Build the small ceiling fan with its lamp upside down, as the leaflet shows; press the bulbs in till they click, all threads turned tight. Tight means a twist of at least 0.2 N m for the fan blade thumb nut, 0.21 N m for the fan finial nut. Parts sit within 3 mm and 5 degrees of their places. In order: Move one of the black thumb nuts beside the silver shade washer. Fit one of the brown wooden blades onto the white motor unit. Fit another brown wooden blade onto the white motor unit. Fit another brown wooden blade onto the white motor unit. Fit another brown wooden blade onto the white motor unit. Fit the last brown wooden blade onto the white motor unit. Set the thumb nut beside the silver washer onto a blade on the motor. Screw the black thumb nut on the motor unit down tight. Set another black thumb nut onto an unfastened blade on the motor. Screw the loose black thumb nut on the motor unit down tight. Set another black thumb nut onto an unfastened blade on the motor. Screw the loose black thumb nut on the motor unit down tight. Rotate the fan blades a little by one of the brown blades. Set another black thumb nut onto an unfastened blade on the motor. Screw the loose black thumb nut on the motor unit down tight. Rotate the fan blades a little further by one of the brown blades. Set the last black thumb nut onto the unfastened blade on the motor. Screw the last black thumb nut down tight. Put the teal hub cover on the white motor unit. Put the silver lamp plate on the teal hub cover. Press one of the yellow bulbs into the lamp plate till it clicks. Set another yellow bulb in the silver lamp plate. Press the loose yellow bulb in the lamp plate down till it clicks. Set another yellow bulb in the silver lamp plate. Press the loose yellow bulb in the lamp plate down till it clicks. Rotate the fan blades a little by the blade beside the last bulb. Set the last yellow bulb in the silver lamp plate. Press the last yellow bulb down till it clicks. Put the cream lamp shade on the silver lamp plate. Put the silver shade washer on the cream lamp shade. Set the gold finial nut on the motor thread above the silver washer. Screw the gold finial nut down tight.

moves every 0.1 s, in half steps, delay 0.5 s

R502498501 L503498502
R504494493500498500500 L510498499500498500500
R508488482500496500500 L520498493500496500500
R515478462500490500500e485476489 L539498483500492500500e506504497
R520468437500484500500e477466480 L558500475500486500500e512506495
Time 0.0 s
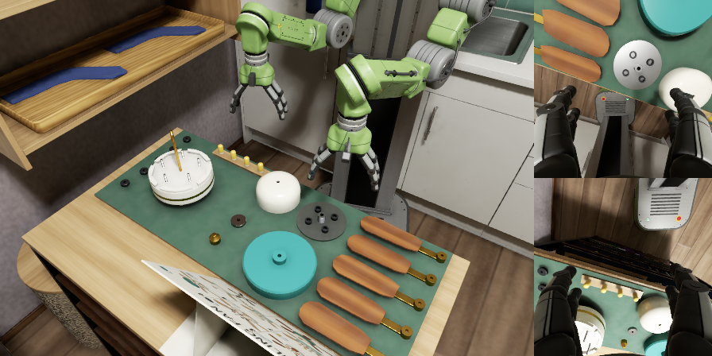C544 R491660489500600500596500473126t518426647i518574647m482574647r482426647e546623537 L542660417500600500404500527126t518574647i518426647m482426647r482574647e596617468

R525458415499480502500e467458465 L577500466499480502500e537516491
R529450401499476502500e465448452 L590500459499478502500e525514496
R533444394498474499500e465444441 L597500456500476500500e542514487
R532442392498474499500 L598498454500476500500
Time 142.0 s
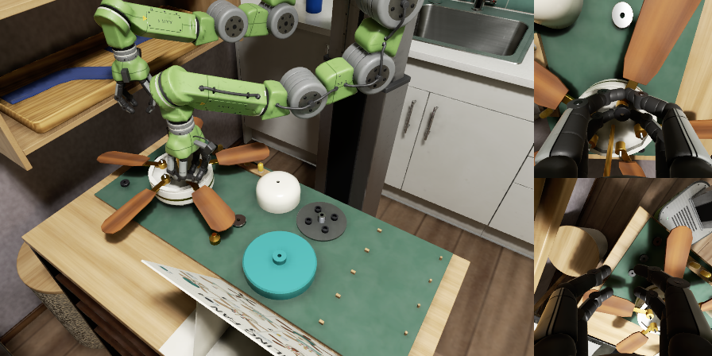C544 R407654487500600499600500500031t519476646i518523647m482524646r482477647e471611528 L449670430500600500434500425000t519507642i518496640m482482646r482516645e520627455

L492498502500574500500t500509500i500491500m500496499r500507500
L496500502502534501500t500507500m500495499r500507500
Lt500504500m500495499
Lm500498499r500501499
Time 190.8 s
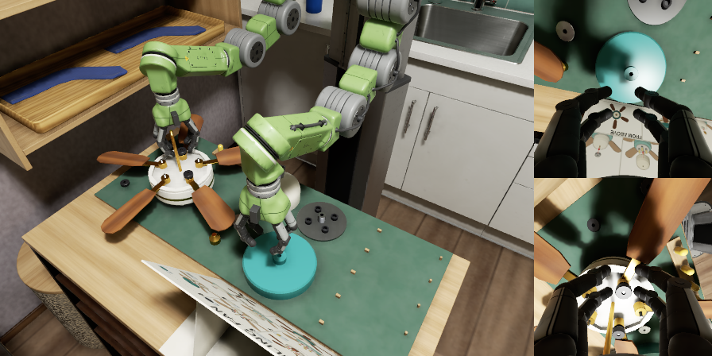C544 R436670460501600500585499552031t519477647i518524647m482523647r482476647e482627518 L496662374500600500591500459031t519523646i518476647m482477646r482524647e539625433

R514498515498614499500t500521489i500471484m500464480r500534481
R515498513500618500500t500514493i500481490r500534481
R517498507500618500500t500490505i500512507m500498501r500501501
R518496505500618500500t500489505i500513507r500502501
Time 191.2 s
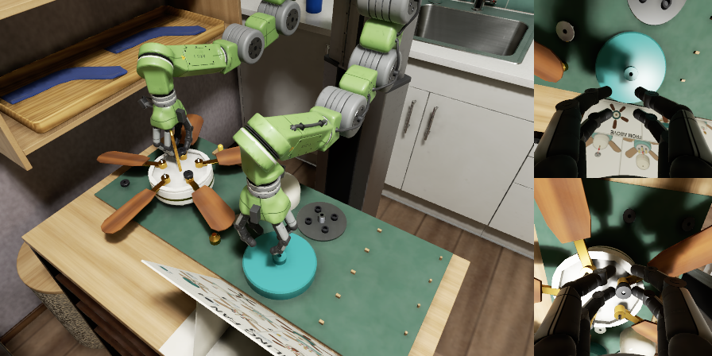C544 R434669458500600500547500589018t519484647i518518646m482520647r482481647e481624518 L496662374500600500591500459031t519523646i518476647m482477646r482524647e539625433

R518496501501618498500
R517500498499618497500t500496501
R516500493498618499500m500496499r500505499
R514500492501612498500t500497500i500504500m500498499r500503499
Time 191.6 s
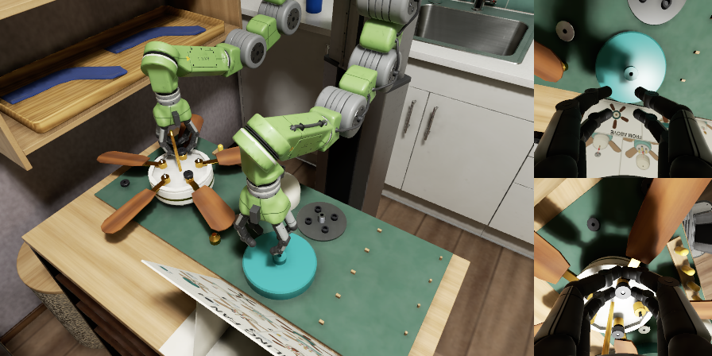C544 R437670460500600499594500533000t519494642i518504640m482517646r482483646e483629519 L496662374500600500591500459031t519523646i518476647m482477646r482524647e539625433

R508498493501574498500t500493500i500508500m500504499r500496499
R503498499500524500500m500505498r500495498
R496498507500460500500m500505499
R492498514500410500500r500497500
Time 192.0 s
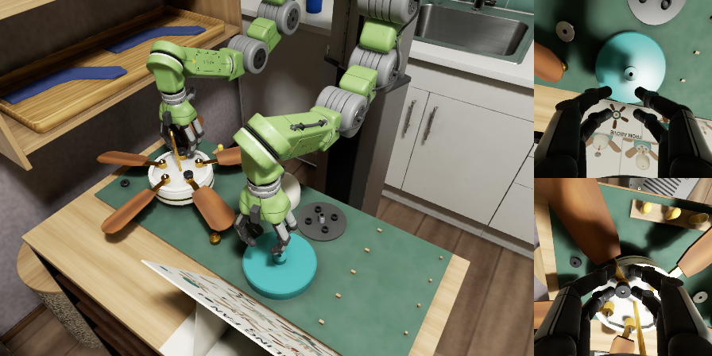C544 R440669460500600499586500448017t519483647i518516647m482519648r482481648e484633519 L496662374500600500591500459031t519523646i518476647m482477646r482524647e539625433

R488500514500388500500
R487500511498382499500
R484498507500382500500
R484498504499382502500
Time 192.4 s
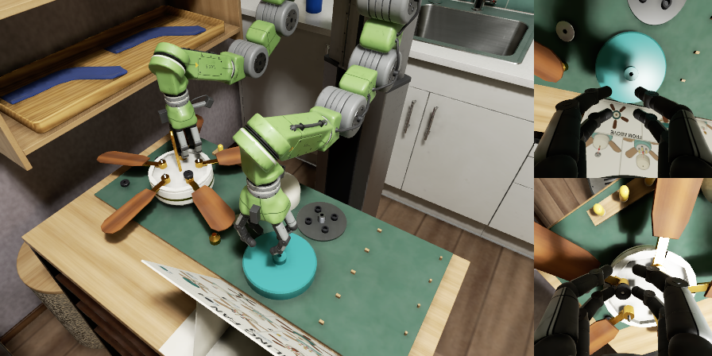C544 R442670458500600500547500412029t519477647i518522647m482521647r482479647e484635517 L496662374500600500591500459031t519523646i518476647m482477646r482524647e539625433

R482498499499382502500
R484498496500382500500t500503500i500497500m500498501r500503500
R486498492500382500500t500505500i500494500m500496501r500505500
R489498491499390502500t500505500m500495500r500505500
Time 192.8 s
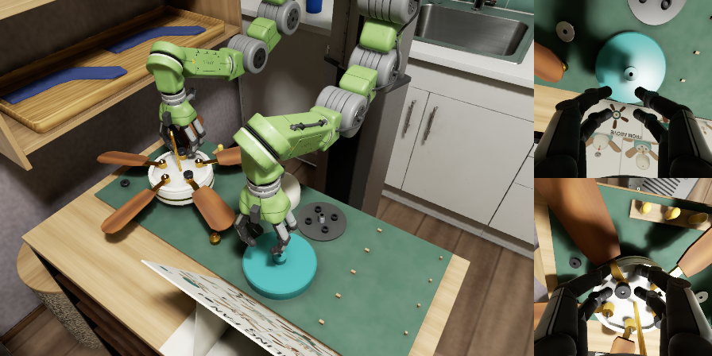C544 R439670460500600500595500468032t519476647i518524647m482524646r482476647e483632519 L496662374500600500591500459031t519523646i518476647m482477646r482524647e539625433

R494498494499428502500t500505500i500494500m500494500r500505500
R500498500499476502500t500502500i500496499m500495499r500504499
R504498509499538502500t500511496i500483493m500482493r500517494
R510498515500590500500t500520490i500471484m500468483r500530484
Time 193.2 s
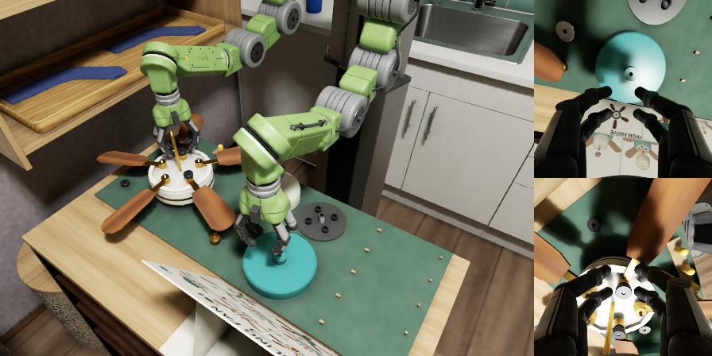C544 R436670460501600500585500552031t519477647i518524647m482524646r482476647e482627518 L496662374500600500591500459031t519523646i518476647m482477646r482524647e539625433

R513498514498614499500t500521488i500470482m500464480r500535480
R515498511498618499500t500492504i500512506m500498501r500502501
R517496510500618500500i500514507r500502501
R519498506501618498500t500491504
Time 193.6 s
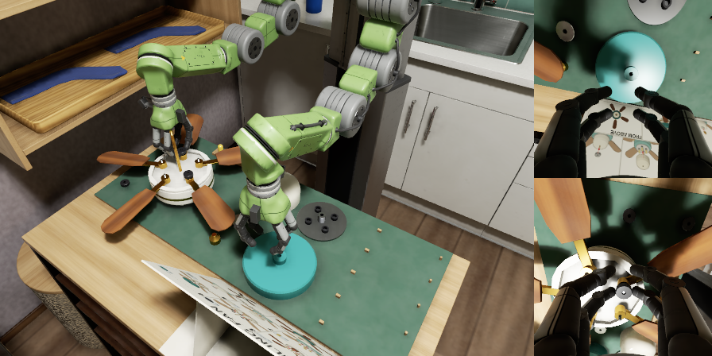C544 R434670458500600500547500588018t519483647i518517647m482520647r482481647e481624517 L496662374500600500591500459031t519523646i518476647m482477646r482524647e539625433

R519500499501618498500t500496501r500504499
R516500496500618500500m500496499r500505499
R514500492500618500500i500500499
R513498489498610499500t500497500i500503500m500498499r500502499
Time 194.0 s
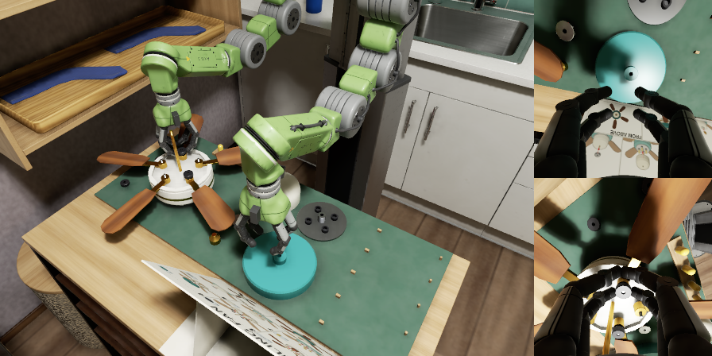C544 R437670460500600499595500533000t519492643i518504641m482518646r482482646e483629519 L496662373500600500591500459031t519523646i518476647m482477646r482524647e539625433

R508498493498574499500t500493500i500508500m500504498r500496499
R504500500501534498500t500493500m500505498r500496498
Ri500505500m500506498r500496498
R501498503m500503500r500497500
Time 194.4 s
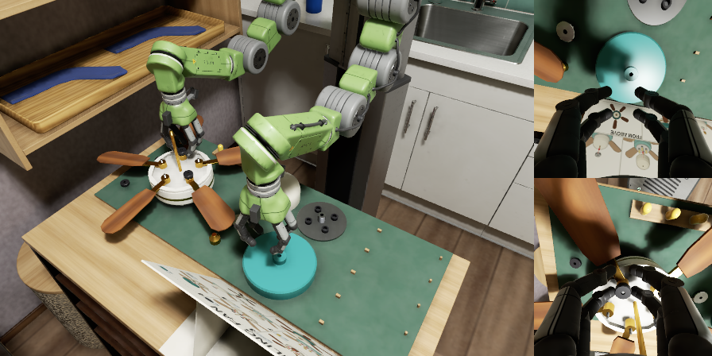C544 R440670460500600500591500458017t519483646i518516647m482518648r482481647e484633519 L496662374500600500591500459031t519523646i518476647m482477646r482524647e538625433

Re507462511
Rm500500501e507464511
hold
hold
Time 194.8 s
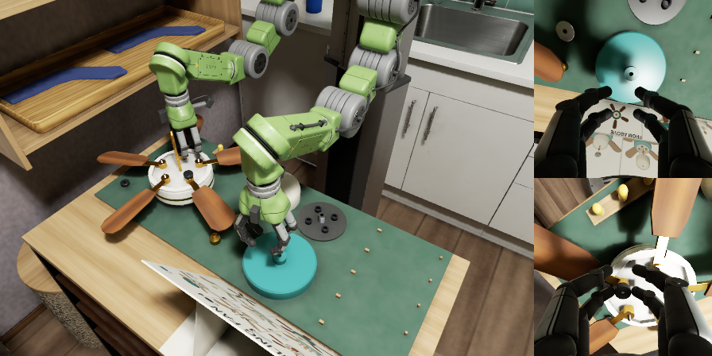C544 R442670458500600500545500411026t519479646i518521647m482520647r482480647e484635517 L496662374500600500591500459031t519523646i518476647m482477646r482524647e538625433

R498498508499458502500
R493498512499418502500
R490498513500402500500
R489498512500400500500
R488500509500400500500
R487500506500400500500
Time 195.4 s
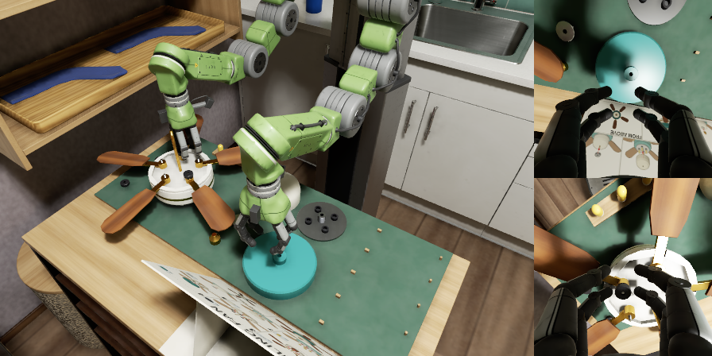C544 R442670458500600500544500410032t519476646i518524647m482524646r482476646e484635517 L496662374500600500591500459031t519523646i518476647m482477646r482524647e539625433

R485498503500400500500
R486498501500400500500t500502500i500497500m500498500r500502500
R488498498499400502500t500505500i500495500m500495500r500505500
R489498496499406502500i500495500
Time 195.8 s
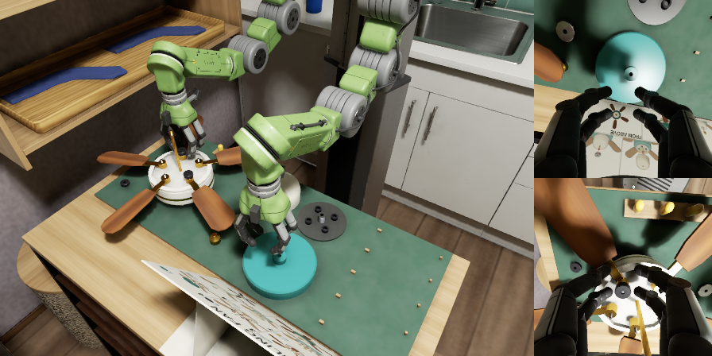C544 R440669460500600500586500449032t519476646i518524647m482524646r482476646e484632519 L496662374500600500591500459031t519523646i518476647m482477646r482524647e539625433

R493498496500438500500t500504500i500495500m500495500r500505500
R498498499500478500500i500499500m500498500r500502500
R506498506499532502500t500507497i500489496m500489496r500511496
R512498511499578502500t500517492i500475488m500474488r500525488
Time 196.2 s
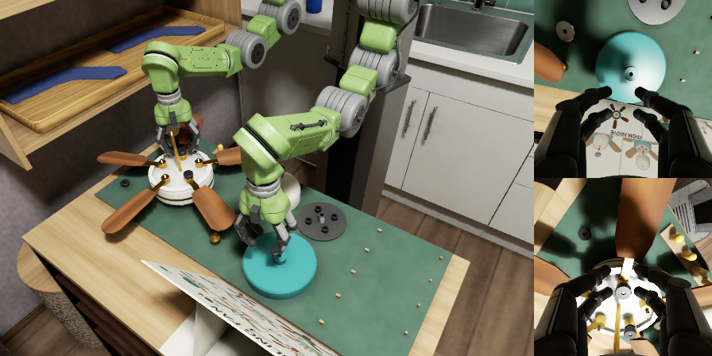C544 R437670461500600500595500530031t519476646i518524647m482523646r482476646e482628519 L496662374500600500591500459031t519523646i518476647m482477646r482524647e539625433

R516498509498598499500t500525486i500464478m500462477r500537478
R515498506498600499500t500521488i500470480m500460475r500540475
R516498504500600500500t500514493i500480488m500465480r500536480
R516496500500600500500t500507497i500490495m500473487r500527487
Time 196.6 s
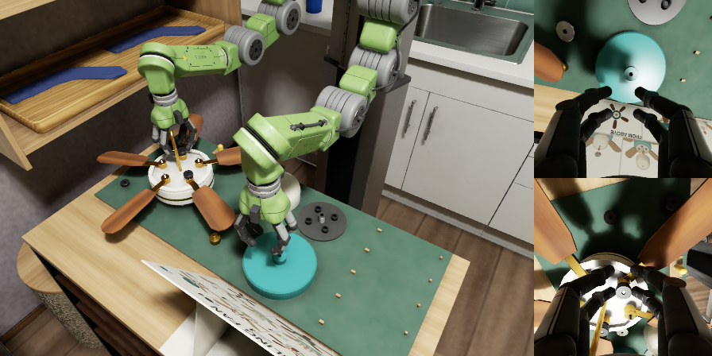C544 R435670459500600500572500569020t519482646i518518647m482520647r482481647e482625518 L496662374500600500591500459031t519523646i518476647m482477646r482524647e539625433

R515496497499600497500t500500499i500499500m500482493r500518493
R515496495499600497500t500493502i500508503m500491497r500509497
R513498494500600500500t500489503i500514505m500498499r500502499
R511498493500594500500t500491503m500498499
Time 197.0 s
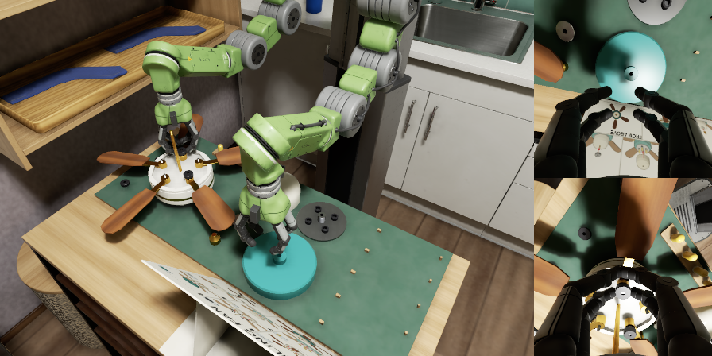C544 R437670461500600499599500512000t519493641i518502639m482516645r482483645e483630519 L496662374500600500591500459031t519523646i518476647m482477646r482524647e539625433

R507498495500562500500t500494502i500510503m500499499r500501499
R503498499500522500500t500495502i500508502m500503500r500498500
R499498506498468499500t500494502i500509502m500505501r500495501
R493498512498422499500t500495501m500505501
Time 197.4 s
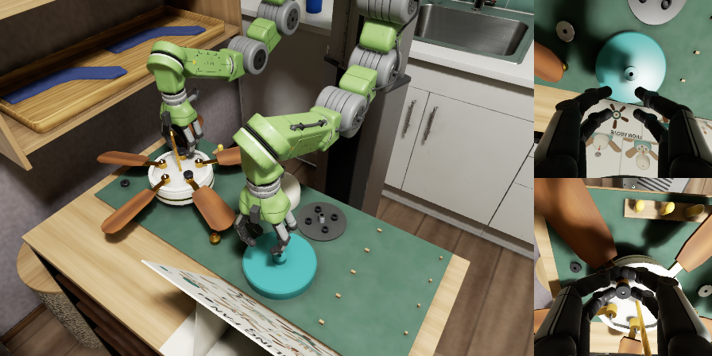C544 R441670460500600500581500441000t519490642i518504641m482517646r482482646e484633519 L496662374500600500591500459031t519523646i518476647m482477646r482524647e539625433

R489500515500402500500i500504500r500496500
R489500512500400500500t500499500i500501500r500498500
R488498509500400500500t500501500
R485498505499400502500
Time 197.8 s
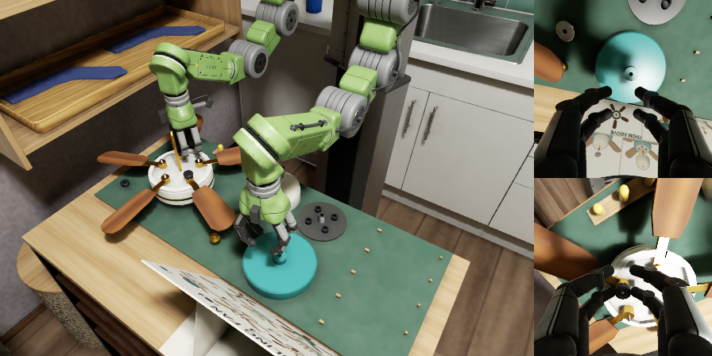C544 R442670458500600500546500411020t519481645i518517645m482519646r482481646e484635517 L496662374500600500591500459031t519523646i518476647m482477646r482524647e539625433

R485498503499400502500i500499500
R486498501499400502500t500503500i500497500m500497500r500502500
R488498498500400500500t500505500i500495500m500495500r500505500
R489500496500406500500t500505500i500495500m500495500
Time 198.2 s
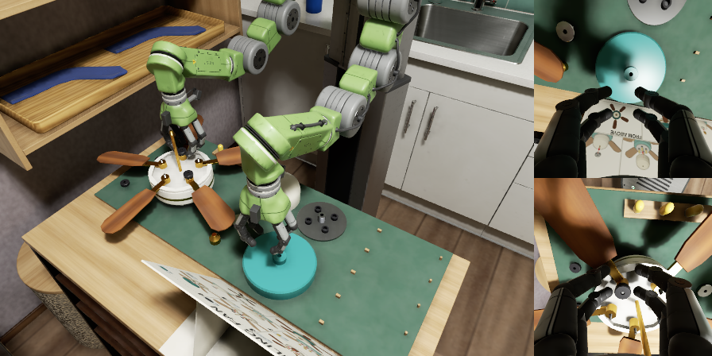C544 R440670460501600500590499457033t519475647i518525647m482523647r482476646e484632519 L496662374500600500591500459031t519523646i518476647m482477646r482524647e539625433

R493498496499438502500t500505500i500495500m500495500r500505500
R499498502499480502500i500495500m500496500r500505500
R506498506499532502500t500503499i500494498m500493498r500505499
R511498509500576500500t500511495i500483493m500481492r500518493
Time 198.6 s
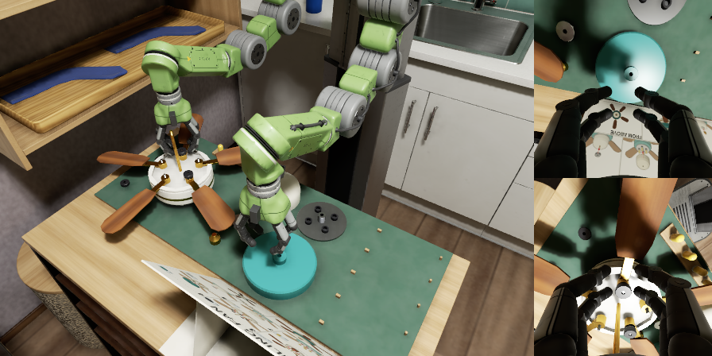C544 R437670461500600499595500530031t519477647i518524647m482523647r482476646e483628519 L496662374500600500591500459031t519523646i518476647m482477646r482524647e539625433

R514498508500596500500t500519491i500474486m500470485r500528486
R515498506500600500500t500515492i500479488
R516498504500602500500t500492504i500512505m500499500r500502500
R515498502498602499500t500490504i500513506r500502501
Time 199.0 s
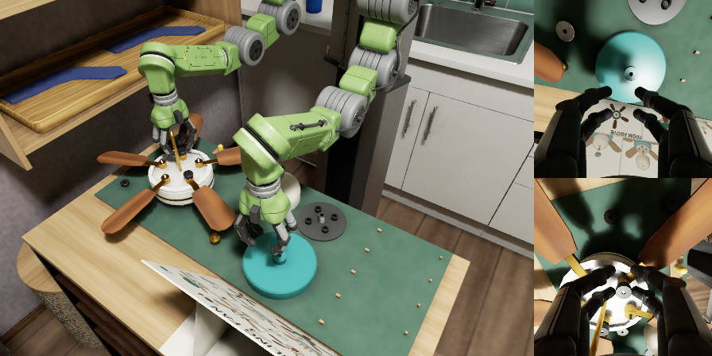C544 R435670460500600500572500569019t519483647i518518647m482519647r482481647e482626518 L496662374500600500591500459031t519523646i518476647m482477646r482524647e539625433

R515498497498600499500
R515498495501600498500m500497500
R513500494501600498500t500500501i500501501m500496500r500505499
R513500494498594499500t500496501i500504501m500500499r500501499
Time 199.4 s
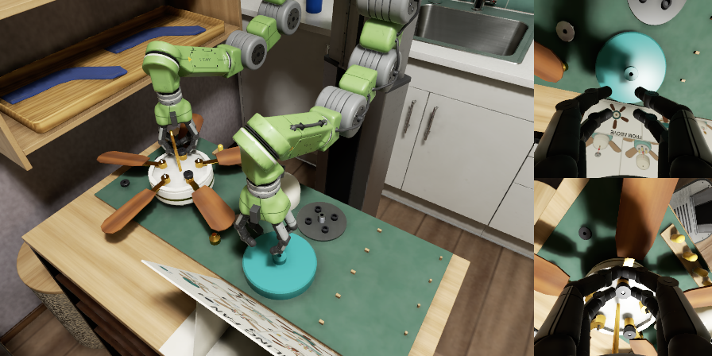C544 R437670461500600500599500512000t519493642i518504640m482517646r482483646e483630519 L496662374500600500591500459031t519523646i518476647m482477646r482524647e539625433

R507498495500562500500t500493500i500508500m500505499r500496498
R503498499500522500500m500506499
R499498506500468500500r500496499
R493500512500422500500
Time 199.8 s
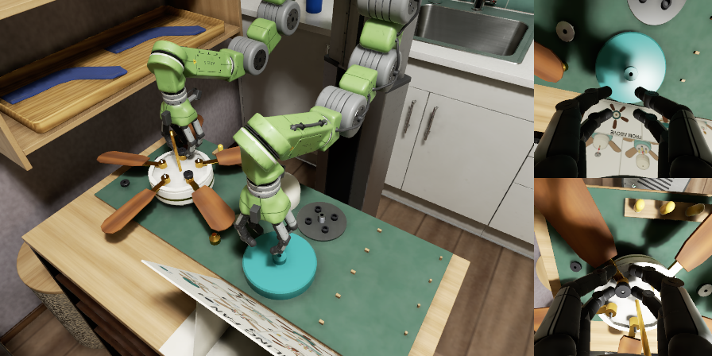C544 R440669460500600500581500441016t519483646i518516646m482519647r482480648e484633518 L496662374500600500591500459031t519523646i518476647m482477646r482524647e539625433

R489498515500402500500
R488498514500400500500
R486498508500400500500
R485500505500400500500
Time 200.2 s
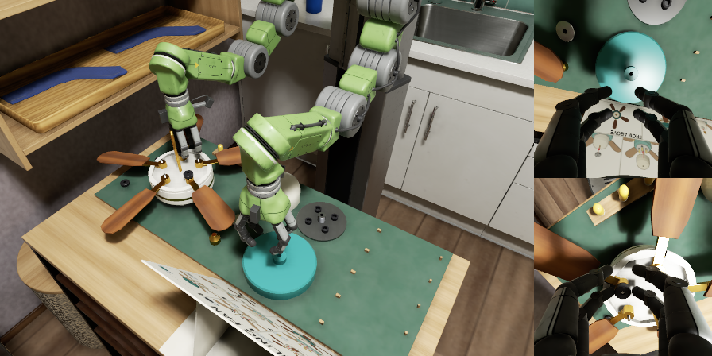C544 R442670458500600500546500411028t519478647i518522647m482522646r482478646e484635517 L496662374500600500591500459031t519523646i518476647m482477646r482524647e539625433

R485498503500400500500
R486498501499400502500t500502500i500497500m500498500r500502500
R488498498499400502500t500504500i500495500m500495500r500504500
R490500497500406500500t500504500
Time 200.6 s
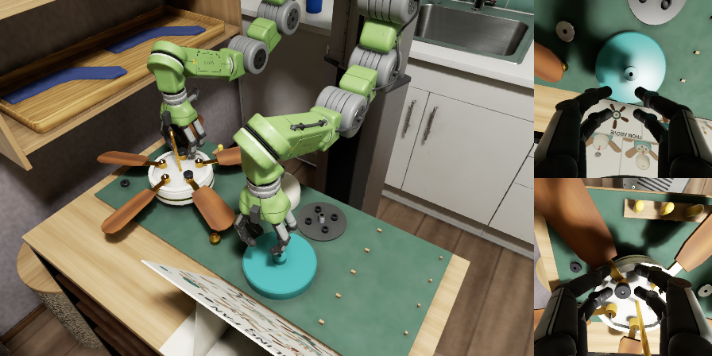C544 R440669460500600500590500457032t519476646i518524646m482524646r482476646e484632519 L496662374500600500591500459031t519523646i518476647m482477646r482524647e539625433

R495498497500438500500t500504500i500495500m500495500r500504500
R498498499499478502500t500504500i500496500m500495500r500504500
R504498505499532502500r500504500
R511498509498578499500t500503499i500495498m500494498r500504499
